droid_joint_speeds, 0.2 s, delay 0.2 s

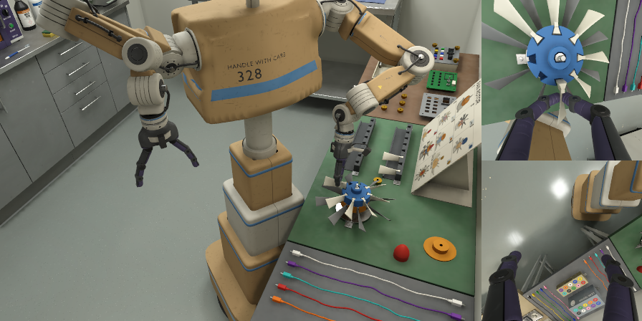R joints -15 131 20 133 -61 28 63, 272 -386 1167, 0 0 -100, 0 100 0, 126, tips 0 -74 146, 0 74 147. L joints 64 31 -101 119 -63 -42 -61, 283 146 897, 20 -19 -96, 63 -73 27, 0, tips 0 7 145, 0 -8 145. Torso joints 639. Base. Camera 1056 -497 1809, -72 28 -63, 42 90 -8

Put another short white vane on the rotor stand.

[0.00, 0.00, 0.00, 0.00, 0.00, 0.00, 0.00, 0.00, 0.000, 0.000, 0.000, 0.000, 0.000, 0.000, -0.05, 0.02, -0.01, -0.07, 0.10, -0.01, -0.14, 1.00, 0.000, 0.000, 0.000, 0.000, 0.000, 0.000, 0.000, 0.000, 0.000, 0.00]
